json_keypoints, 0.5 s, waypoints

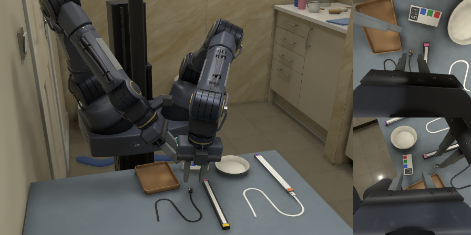R 440 -37 61, 30 56 -77, 89 -45 3, 52. L 544 -34 45, -17 -5 -98, 30 95 -10, 30. Camera 1316 -406 623, -83 35 -43, 39 92 0
{"right": {"points": [403.6, -103.9, 153.9, 407.4, -20.9, 60.1, 472.0, -53.1, 62.0]}, "left": {"points": [563.9, -27.5, 163.0, 551.5, -9.8, 42.4, 536.3, -57.4, 47.4]}}

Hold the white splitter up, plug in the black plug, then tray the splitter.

{"right": {"points": [413.7, -90.6, 137.6, 411.0, -9.6, 42.0, 476.7, -39.4, 42.1]}, "left": {"points": [569.0, -58.4, 154.2, 566.4, -29.4, 35.1, 544.5, -74.6, 35.1]}}
